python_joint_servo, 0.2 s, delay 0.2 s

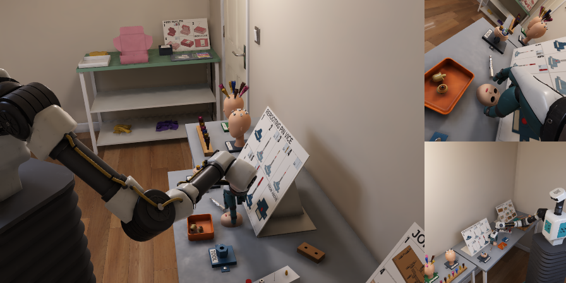R joints 8 43 84 67 -64 -43, 449 -439 39, 0 0 -100, 83 55 0, 69, tips 15 5 124, 23 89 126, 6 89 125, -10 40 66, -22 39 59. Torso joints 414. Base. Camera -492 -878 778, 80 42 -42, 45 -89 -4
arm.servo_j([0.136, 0.749, 1.458, 1.166, -1.122, -0.752])
arm.gripper.move(0.069)
arm.move_thumb(0.015, 0.005, 0.124)
arm.move_index(0.023, 0.089, 0.126)
arm.move_middle(0.006, 0.089, 0.125)
arm.move_ring(-0.010, 0.040, 0.066)
arm.move_little(-0.022, 0.039, 0.059)
torso.move(0.414)
base.move(0.000, 0.000, 0.000)

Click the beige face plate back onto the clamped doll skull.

arm.servo_j([0.154, 0.709, 1.393, 1.149, -1.106, -0.808])
arm.gripper.move(0.053)
arm.move_thumb(0.015, 0.013, 0.125)
arm.move_index(0.024, 0.084, 0.126)
arm.move_middle(0.006, 0.082, 0.126)
arm.move_ring(-0.010, 0.040, 0.067)
arm.move_little(-0.021, 0.039, 0.059)
